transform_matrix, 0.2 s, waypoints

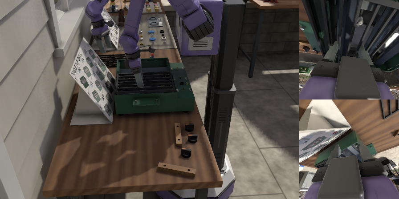R 508 -88 197, -21 9 -97, -39 -92 0, 60. L 321 178 142, -19 -1 -98, 4 -100 0, 65. Base. Camera 270 1412 814, 1 -84 -53, -100 1 -2
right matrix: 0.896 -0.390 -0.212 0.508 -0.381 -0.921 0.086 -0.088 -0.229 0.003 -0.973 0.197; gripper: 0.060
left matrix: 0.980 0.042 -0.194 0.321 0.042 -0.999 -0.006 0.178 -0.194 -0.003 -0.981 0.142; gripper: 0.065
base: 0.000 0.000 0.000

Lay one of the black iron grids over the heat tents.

right matrix: 0.896 -0.390 -0.212 0.508 -0.381 -0.921 0.087 -0.089 -0.229 0.003 -0.973 0.197
left matrix: 0.978 0.043 -0.203 0.321 0.042 -0.999 -0.006 0.178 -0.203 -0.003 -0.979 0.133; gripper: 0.055
